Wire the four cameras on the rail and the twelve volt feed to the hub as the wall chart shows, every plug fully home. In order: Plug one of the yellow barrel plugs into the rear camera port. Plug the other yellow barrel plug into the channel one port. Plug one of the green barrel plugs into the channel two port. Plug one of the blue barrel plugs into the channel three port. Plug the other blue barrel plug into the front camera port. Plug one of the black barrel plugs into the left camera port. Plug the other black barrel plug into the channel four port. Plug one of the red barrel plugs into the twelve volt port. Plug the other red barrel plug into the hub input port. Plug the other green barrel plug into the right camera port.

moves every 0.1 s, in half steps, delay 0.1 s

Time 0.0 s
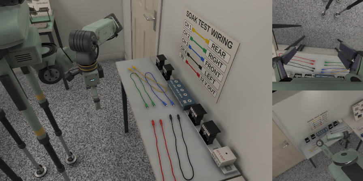C542 R459633386500600500465500594120e470596472

hold
B501498499
B503492497
B506484494
B509475491
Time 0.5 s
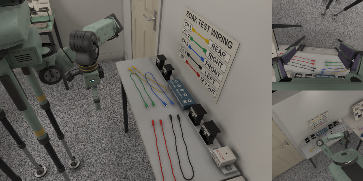C542 R460633384500600499465501594120e471596471

B511468488
B513463486
B514461485
B514460485
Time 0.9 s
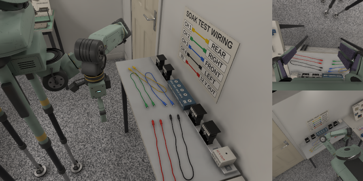C542 R468633368500600500469500595120e481596457

B513461485
B512463486
B511468487
B509475490
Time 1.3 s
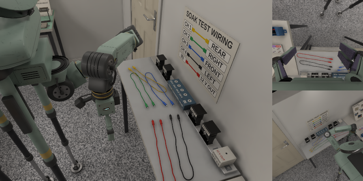C542 R477633350500600500473500596120e493596438

B507482493
B504490496
hold
hold
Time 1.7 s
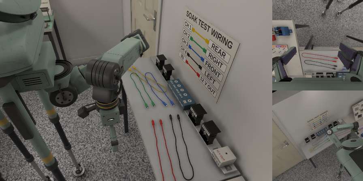C542 R480633342500600500474500597120e500596428

hold
hold
hold
hold
R500510500e500510500
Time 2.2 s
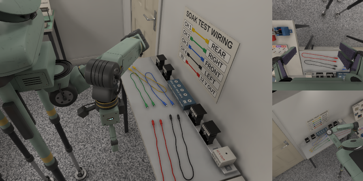C542 R480633343500600500474500597120e500596428

R500526500e500526500
R500542500e500542500
R500546500e500546500
R500540500e500542500
